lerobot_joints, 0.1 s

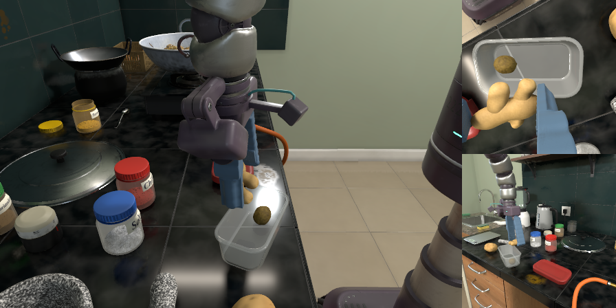R joints -12 23 -6 15 2 18 39, 597 184 920, -5 -8 -100, 29 95 -9, 88. Torso joints 343. Camera 595 580 1236, 1 -86 -51, -100 -1 0
{"j1.pos": -12.2, "j2.pos": 22.7, "j3.pos": -6.3, "j4.pos": 15.2, "j5.pos": 2.2, "j6.pos": 18.3, "j7.pos": 39.3, "grip.pos": 76, "t1.pos": 342.7}

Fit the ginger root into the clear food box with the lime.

{"j1.pos": -13.8, "j2.pos": 23.2, "j3.pos": -7.6, "j4.pos": 14.4, "j5.pos": 2.7, "j6.pos": 19.6, "j7.pos": 41.6, "grip.pos": 70, "t1.pos": 342.7}
